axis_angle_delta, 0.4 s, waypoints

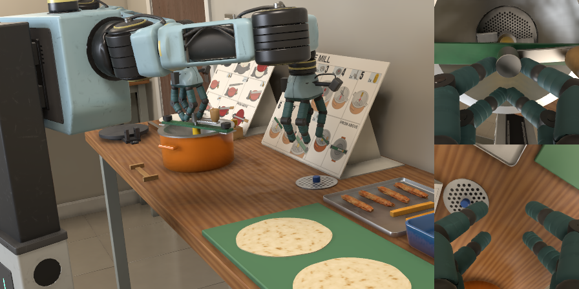R 446 -288 147, 0 0 -100, -97 -24 0, 36, tips 19 -26 131, 19 26 131, -19 26 131, -19 -26 131. L 436 132 141, 0 0 -100, 15 -99 0, 17, tips 18 18 130, 19 -16 130, -19 -5 130, -19 5 130. Base. Camera -517 -1231 490, 59 77 -25, 78 -62 -8

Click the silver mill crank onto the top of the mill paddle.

right position: 0.0 0.0 0.0; gripper: 3.6; thumb: 0.0 0.0 0.0; index: 0.0 0.0 0.0; middle: 0.0 0.0 0.0; ring: 0.0 0.0 0.0
left position: 0.0 0.0 0.1; rotation: -0.02 -0.04 -1.00 1.4; gripper: 2.3; thumb: 0.0 0.3 0.0; index: 0.0 -0.4 0.0; middle: 0.0 -0.3 0.0; ring: 0.0 0.4 0.0
base: 0.0 0.0 0.0
